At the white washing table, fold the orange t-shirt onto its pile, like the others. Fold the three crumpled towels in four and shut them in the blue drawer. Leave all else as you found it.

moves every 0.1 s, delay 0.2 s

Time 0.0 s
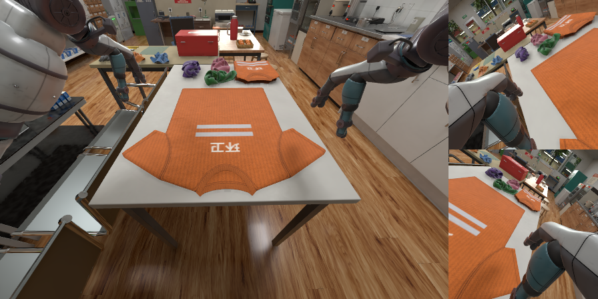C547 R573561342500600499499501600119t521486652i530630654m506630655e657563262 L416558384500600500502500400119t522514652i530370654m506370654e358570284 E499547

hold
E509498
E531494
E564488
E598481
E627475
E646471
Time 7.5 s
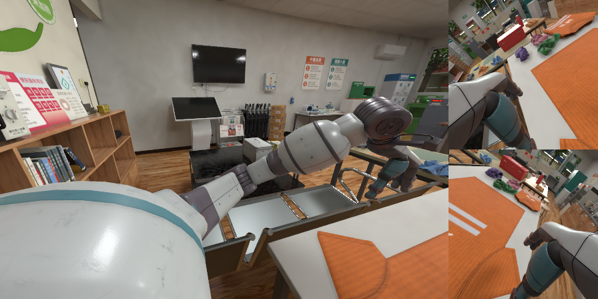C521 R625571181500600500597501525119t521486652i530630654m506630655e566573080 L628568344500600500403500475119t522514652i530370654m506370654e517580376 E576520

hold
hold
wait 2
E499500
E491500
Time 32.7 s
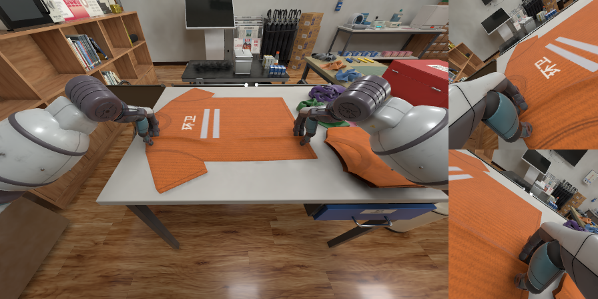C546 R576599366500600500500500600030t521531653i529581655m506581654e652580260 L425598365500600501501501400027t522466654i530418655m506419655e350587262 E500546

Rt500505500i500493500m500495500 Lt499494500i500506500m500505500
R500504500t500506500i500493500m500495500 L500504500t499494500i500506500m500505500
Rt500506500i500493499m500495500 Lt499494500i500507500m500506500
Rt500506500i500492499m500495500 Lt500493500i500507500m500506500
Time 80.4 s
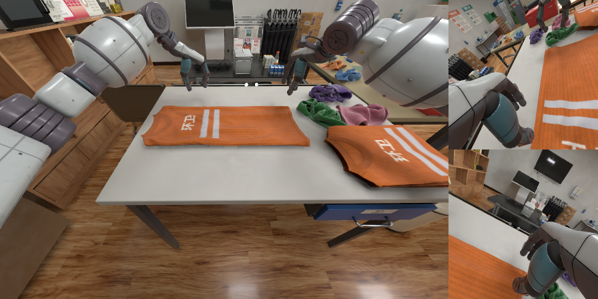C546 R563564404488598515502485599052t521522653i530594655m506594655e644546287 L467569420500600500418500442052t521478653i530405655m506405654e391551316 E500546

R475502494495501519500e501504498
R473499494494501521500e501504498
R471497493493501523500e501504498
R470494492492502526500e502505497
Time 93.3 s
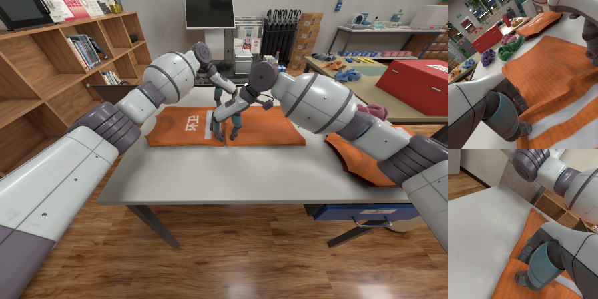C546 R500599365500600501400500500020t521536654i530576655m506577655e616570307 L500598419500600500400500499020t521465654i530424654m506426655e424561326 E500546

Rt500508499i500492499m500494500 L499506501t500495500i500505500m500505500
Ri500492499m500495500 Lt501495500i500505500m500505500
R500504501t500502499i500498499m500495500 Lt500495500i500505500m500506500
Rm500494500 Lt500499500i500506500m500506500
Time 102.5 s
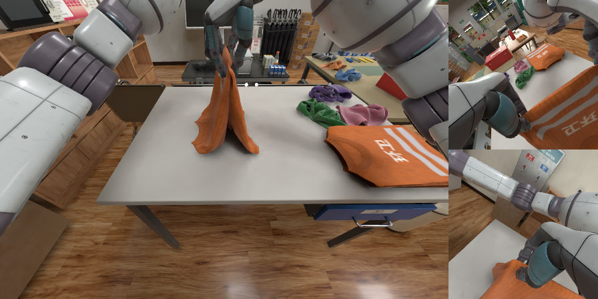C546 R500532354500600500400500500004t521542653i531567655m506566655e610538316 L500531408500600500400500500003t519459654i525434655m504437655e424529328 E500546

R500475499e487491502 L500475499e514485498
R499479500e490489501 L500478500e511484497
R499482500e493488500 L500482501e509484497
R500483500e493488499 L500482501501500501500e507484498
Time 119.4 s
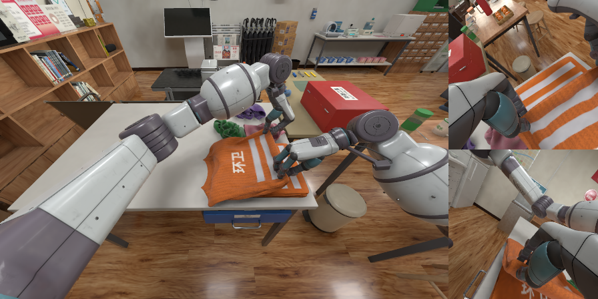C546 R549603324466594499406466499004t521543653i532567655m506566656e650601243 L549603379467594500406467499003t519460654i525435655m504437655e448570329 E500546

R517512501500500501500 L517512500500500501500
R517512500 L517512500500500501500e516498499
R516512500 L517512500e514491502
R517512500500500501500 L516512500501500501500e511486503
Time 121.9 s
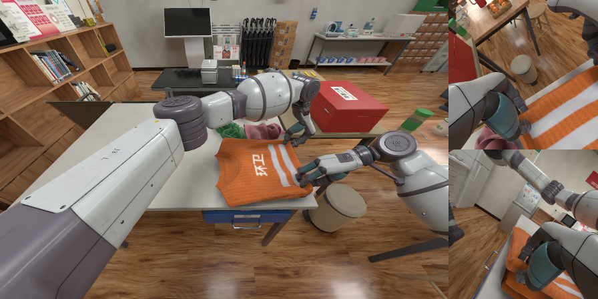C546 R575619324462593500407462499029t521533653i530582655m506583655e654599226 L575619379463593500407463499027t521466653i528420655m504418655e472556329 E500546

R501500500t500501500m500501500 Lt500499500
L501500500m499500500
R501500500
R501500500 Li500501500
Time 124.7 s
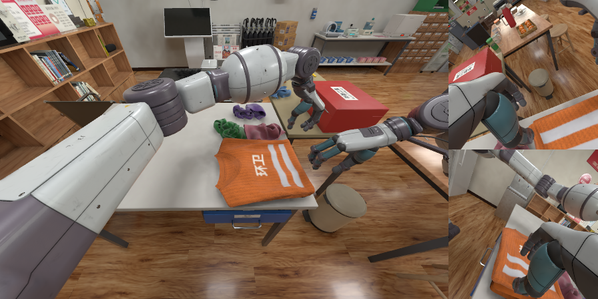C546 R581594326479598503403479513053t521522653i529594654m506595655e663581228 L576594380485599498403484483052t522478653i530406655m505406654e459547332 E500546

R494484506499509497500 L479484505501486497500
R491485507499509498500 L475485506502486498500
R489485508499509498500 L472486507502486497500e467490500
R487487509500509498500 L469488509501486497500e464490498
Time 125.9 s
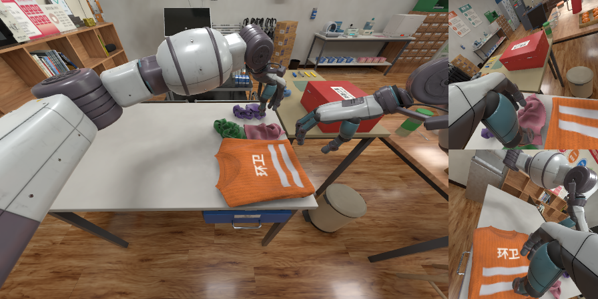C546 R568580336491600504413490547053t521522653i529594654m506595655e663573244 L542580388499600499427499432052t522478653i530406655m505406654e418542330 E500546

hold
L500500500
hold
hold
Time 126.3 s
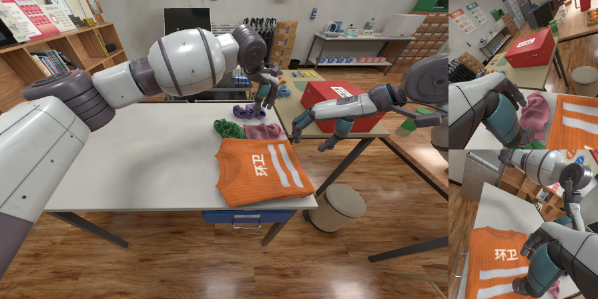C546 R566580337492600504414491550053t521522653i529594654m506595655e661574247 L538579390500600500429500429052t522478653i530406655m505406654e414542329 E500546

L500503502500502500500t500497500i500504500m500503500
L501506504500504500500t500495500i500505500m500504500e500499500
L501511507500507500500t500499500i500501500m501500500e501504500
L501514509500510500500t500494499i500504499m500501500
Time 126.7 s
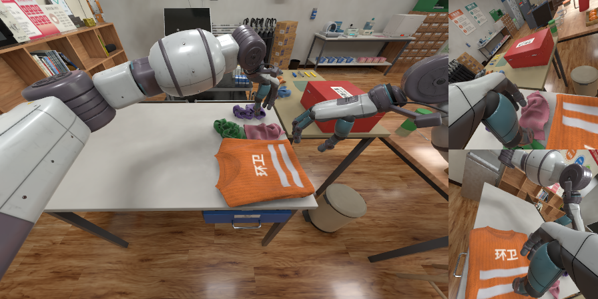C546 R566580337492600505414491550053t521522653i529594654m506595655e661574247 L538580390500600500428500430049t522477653i530408655m505407654e414542329 E500546

L502519510500512500500t499500500i500501500
L502521511500513500500t500499500i500502500m500501500
L502523511500514500500t500494500i500505500m500502500
L501524510500515500500t500500501i500499500m500501500
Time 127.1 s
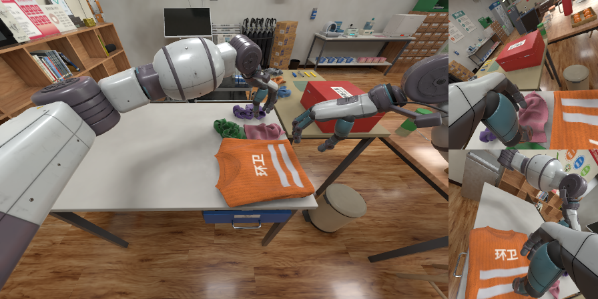C546 R566580337492600505414491550053t521522653i529594654m506595655e661574247 L539586394500600500419500441043t521474653i530411655m506409654e415545329 E500546

L502525508500515500500t500498500i500501500
L501525508500514499500t500503500i500497500m500501500
L501525506500514499500e510515500
L501526505500514500500e511513500
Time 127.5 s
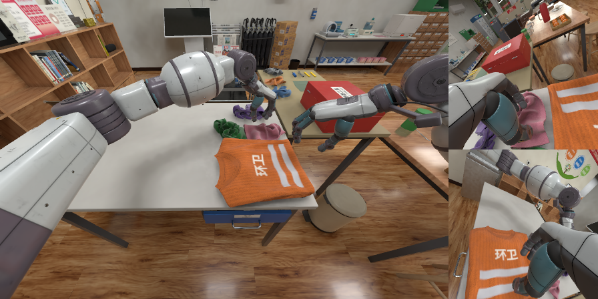C546 R566580337492600505414491550053t521522653i529594654m506595655e661574247 L539596397499600500409499459040t521472653i530412655m506410654e419553329 E500546

L501526504500511500500
R500500500 L501527503500507500500
L500528503500505500500
L500528502500504500500
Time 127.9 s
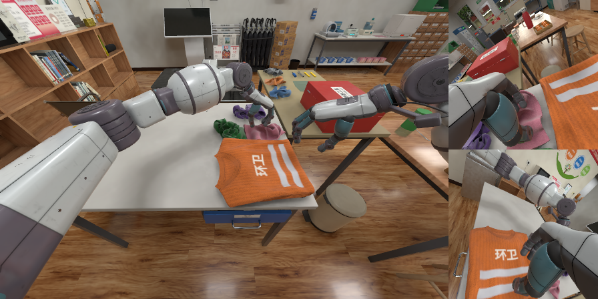C546 R566580337492600505414491550053t521522653i529594654m506595655e661574247 L540607399500600500403500476042t521474653i530411655m506411654e423559329 E500546

L500529501500503500500
L500528500500502500500e504512498
L500526500
L500522500
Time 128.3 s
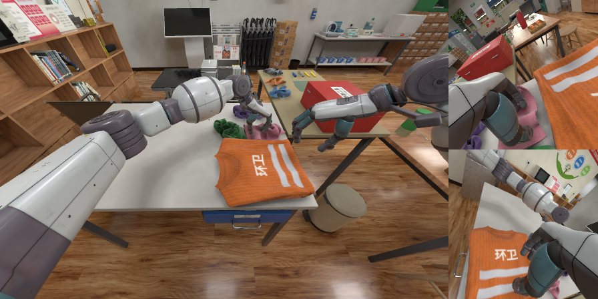C546 R566580337492600505414491550053t521522653i529594654m506595655e661574247 L540618400500600500402500481042t521474653i530411655m506411654e426566328 E500546

L500517500
L500512500
hold
hold
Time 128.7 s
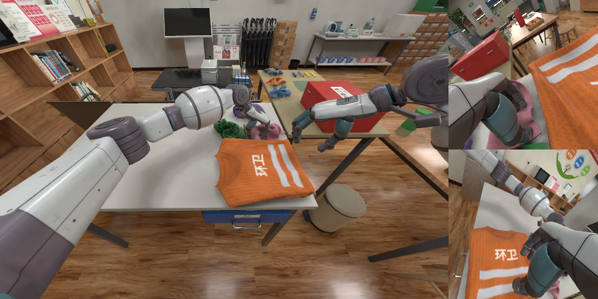C546 R566580337492600505414491550053t521522653i529594654m506595655e661574247 L540627400500600500402500481042t521474653i530411655m506411654e427570327 E500546

hold
L500500500
hold
L500501500
L500502500
L500503500
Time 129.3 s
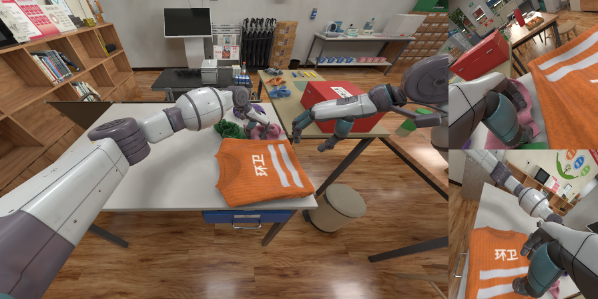C546 R566580337492600505414491550053t521522653i529594654m506595655e661574247 L540628400500600500402500481042t521474653i530411655m506411654e427571327 E500546

L500504500
L500504500
L500504500
L500503500
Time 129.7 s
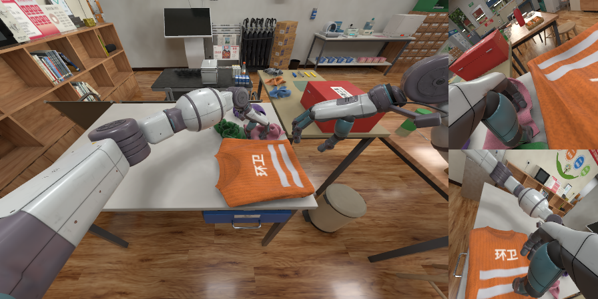C546 R566580337492600505414491550053t521522653i529594654m506595655e661574247 L540629400500600500402500481042t521474653i530411655m506411654e427572327 E500546

L500504500
L500504500m500500501
L500504500
L500503500
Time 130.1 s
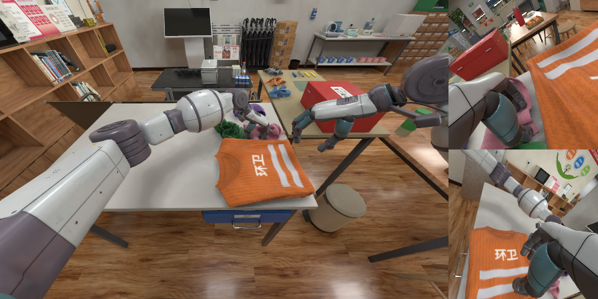C546 R566580337492600505414491550053t521522653i529594654m506595655e661574247 L540630400500600500402500481042t521474653i530411655m506411654e427572327 E500546

L500503500
L500503500
hold
L500503500m500499500
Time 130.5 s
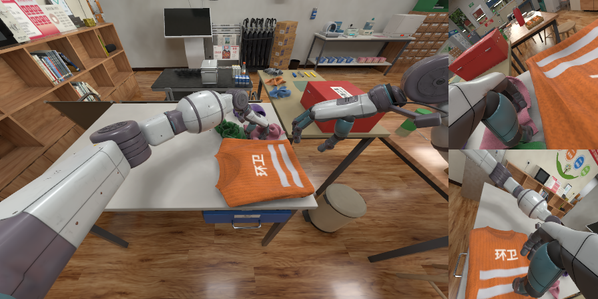C546 R566580337492600505414491550053t521522653i529594654m506595655e661574247 L540631400500600500402500481042t521473653i530411655m506411655e428573327 E500546

hold
L500504500
hold
Lm501498501
L499503500
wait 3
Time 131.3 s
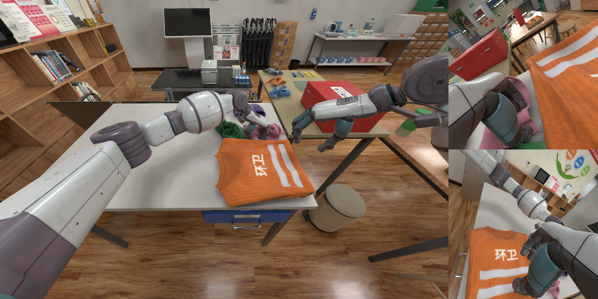C546 R566580337492600505414491550053t521522653i529594654m506595655e661574247 L540632400500600500402501481042t521473653i530411655m506411654e428573327 E500546

Lt500497500i500503500m499502501
Lt500495500i500505500m499504501
hold
Lt500496500i500505500m500505500
Lt500497500i500505500m500505500
Lt500497500i500505500m500505500
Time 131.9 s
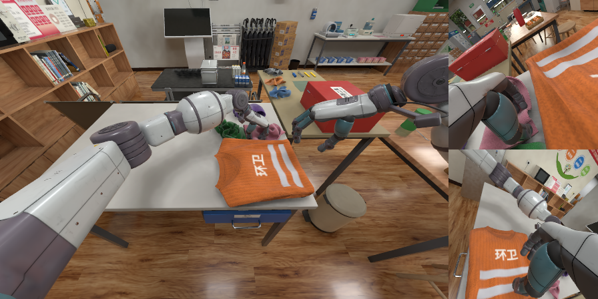C546 R566580337492600505414491550053t521522653i529594654m506595655e661574247 L540631400501600500402501481034t522469653i530415655m506414654e428573327 E500546

Lt500497500i500505500m500504500
L499504500t500496500i500505500m500504500
Li500505500m500504500
Lt500496500i500505500m500504501
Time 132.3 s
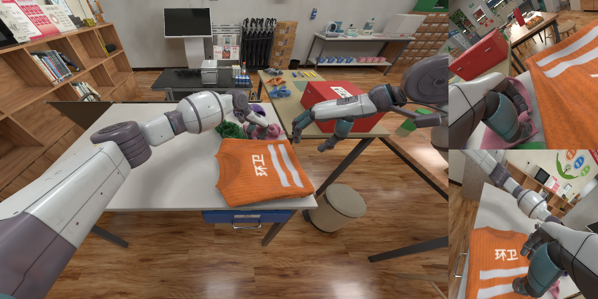C546 R566580337492600505414491550053t521522653i529594654m506595655e661574247 L540632400501600500402501482025t522466653i530421655m506420654e428573327 E500546

Lt500496500i500506500m500503501
L499504500t500496500i500506500m500504501
Lt499496500i500506500m500504500
Lt499496500i500506499m500504500
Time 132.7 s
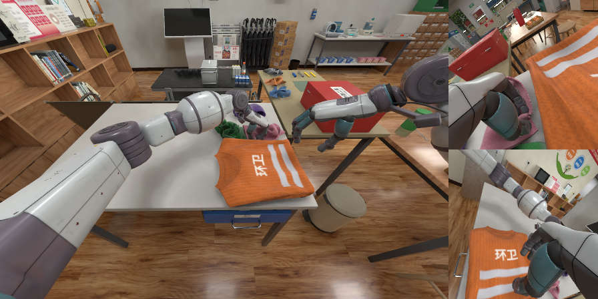C546 R566580337492600505414491550053t521522653i529594654m506595655e661574247 L540632400501600500402501482015t522461653i530427655m506424654e428573327 E500546

Lt500496500i500507499m500504500
Lt500495500i500506500m500504501
Lt500494500i500506500
Lt500493500i500506499m500504501
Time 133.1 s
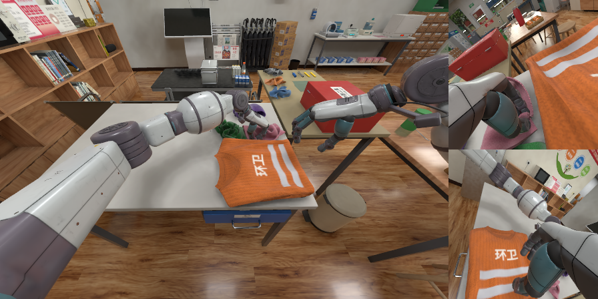C546 R566580337492600505414491550053t521522653i529594654m506595655e661574247 L540632400500600500402501482007t521458654i530433655m506429654e428574327 E500546

Lt501492498i500507498m500501500
Lt502481494i499515495m500505498
Lt503470489i498521491m501508496
Lt503467487i498523490m501509496
hold
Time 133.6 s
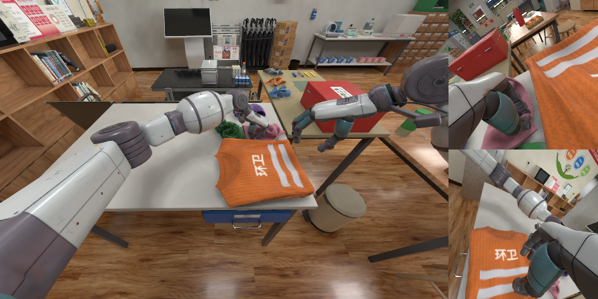C546 R566580337492600505414491550053t521522653i529594654m506595655e661574247 L540632400500600500402500482004t521458654i531435656m506432654e428573327 E500546

L499504500
hold
hold
hold
hold
L499504500
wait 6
L499505500
Lt504469488
L499504500
hold
hold
hold
hold
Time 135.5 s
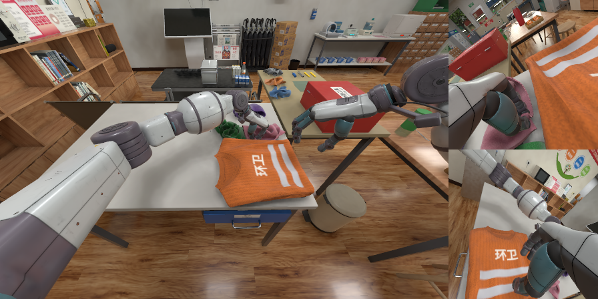C546 R566580337492600505414491550053t521522653i529594654m506595655e661574247 L540632400500600500402500481002t521456654i529434656m506434653e428574327 E500546

L500498501
L500494501
L501487502500501501500
L501479503
L502471504500500500500
L502468504500498499500
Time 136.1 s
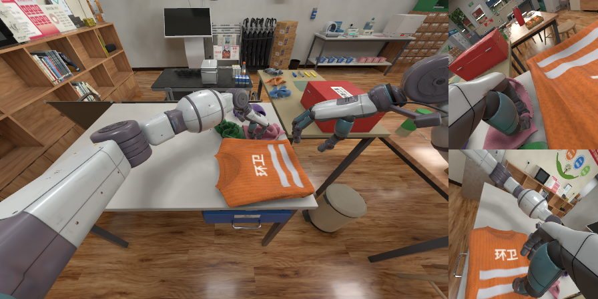C546 R566580337492600504414491550053t521522653i529594654m506595655e661574247 L540630400500600500402500482002t521456654i529434656m506434653e428572327 E500546

L503468505500497498500e497483504
L503467507501495497500
L504467508501494497500
L505468508501493497500
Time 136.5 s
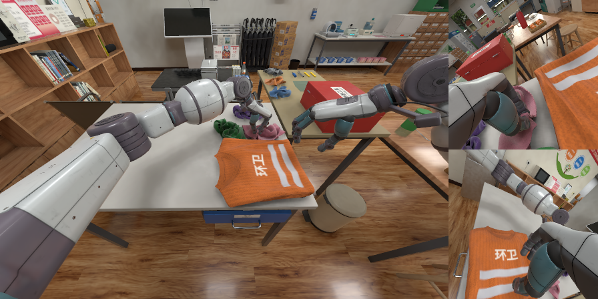C546 R566580337492600505414491550053t521522653i529594654m506595655e661574247 L541617402501600500402501480002t521456654i529434656m506434653e428567329 E500546

L506468508501493497500
L506469508501493496500
L505468508501494496500e498484502
L504467507502494497500
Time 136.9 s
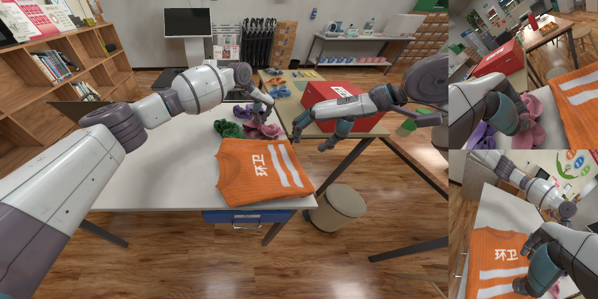C546 R566580337492600505414491550053t521522653i529594654m506595655e661574247 L543604406505600502404505471002t521456654i529434656m506434653e427561330 E500546

L503467506502494497500
L503468504501493496500
L502468502502493496500
L500468500502492497500
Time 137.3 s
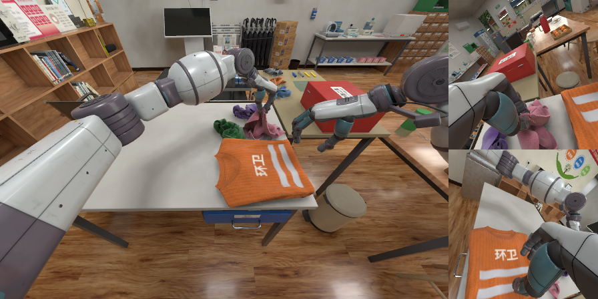C546 R566580337492600504414491550053t521522653i529594654m506595655e661574247 L545591409509599504408510463002t520456654i529434656m506434653e427555331 E500546

L498468500503491497500e488483500
L497467500503491496500e488483500
L497468499503491496500e487482499
L497467499502491496500e490485499
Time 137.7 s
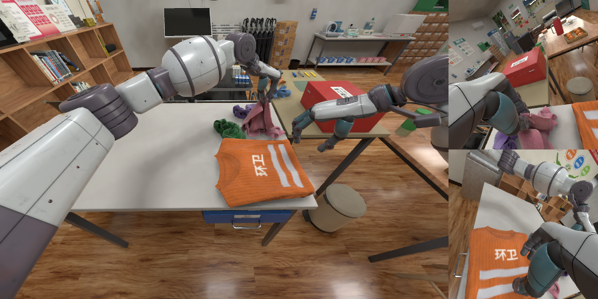C546 R566580337492600504414491550053t521522653i529594654m506595655e661574247 L545578409514599508413516453002t520456654i529434656m506434653e423549331 E500546

L496468499502491497500e491484499
L495468499503491497500
L494468499503491497500
L493467500503491496500
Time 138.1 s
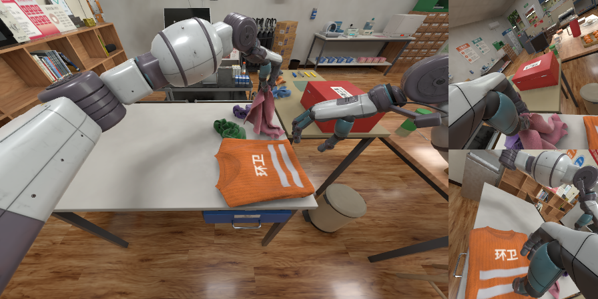C546 R566580337492600504414491550053t521522653i529594654m506595655e661574247 L544564409517598513421522443001t520456654i529434656m506434653e419543330 E500546

L492467499503491496500
L492468499503491497500e490484497
L492469499503492497500e493483498
L493474499502493497500e494486498
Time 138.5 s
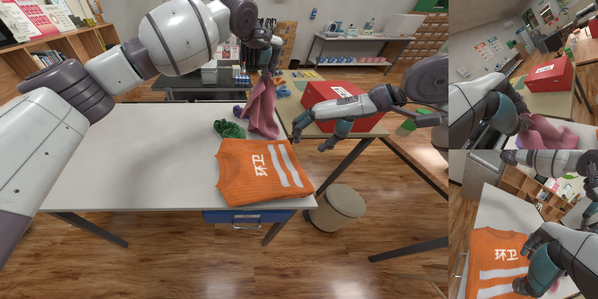C546 R566580337492600505414491550053t521522653i529594654m506595655e661574247 L542551409520596520430528435001t520456654i529434656m506434653e415537329 E500546

L494480500502494498500
L496487500501496499500
L498493500
hold
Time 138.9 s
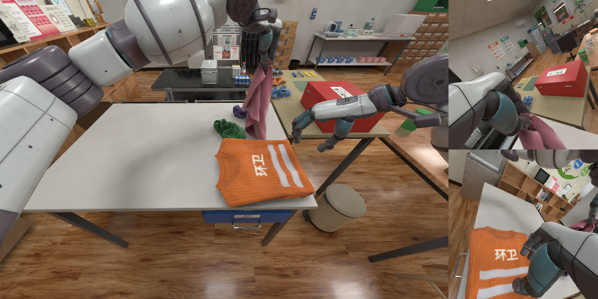C546 R566580337492600505414491550053t521522653i529594654m506595655e661574247 L539540409522594525438533429001t519456654i529434656m506434654e412532329 E500546

hold
hold
hold
hold
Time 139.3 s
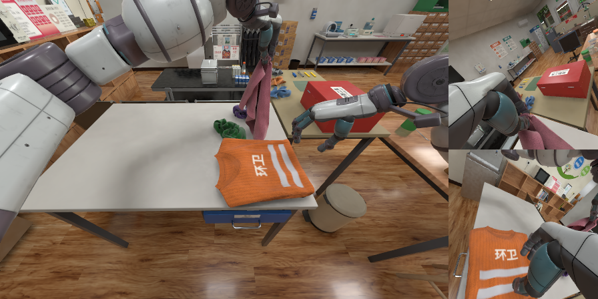C546 R566580337492600504414491550053t521522653i529594654m506595655e661574247 L538539409521594526439534428001t519456654i529434656m506434654e412531328 E500546

hold
hold
hold
hold
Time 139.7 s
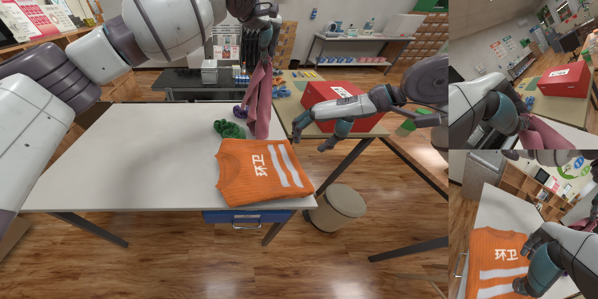C546 R566580337492600505414491550053t521522653i529594654m506595655e661574247 L538539409521594526439534428001t519456654i529434656m506434654e412531328 E500546

hold
hold
hold
L500494500501499499500
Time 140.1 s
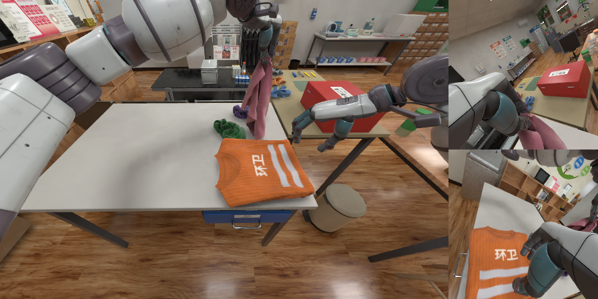C546 R566580337492600505414491550053t521522653i529594654m506595655e661574247 L538539409521594526439534428001t519456654i529434656m506434654e412531328 E500546

L500487500502498499500
L499478499503497498500
L498472498503497498500
L496467498504496497500e497486498
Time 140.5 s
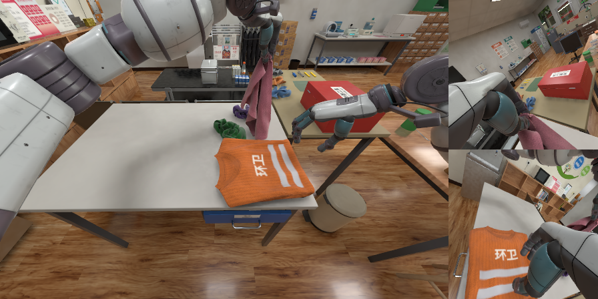C546 R566580337492600504414491550053t521522653i529594654m506595655e661574247 L538536409522594527440535428001t519456654i529434656m506434654e412530328 E500546

L495465498504496497500e496483497
L494466497505495496500
L493468497505495496500
L491475497505495497500
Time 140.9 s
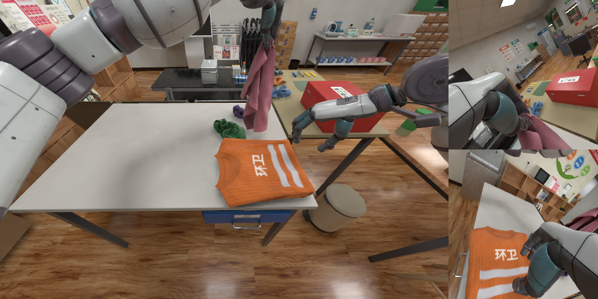C546 R566580337492600504414491550053t521522653i529594654m506595655e661574247 L537524409524591533445541427001t519455654i529434656m506434654e411525328 E500546

L491477497505495497500
L489482496504495497500
L486485495503495498500e488494495
L481487492503494498500e483494493
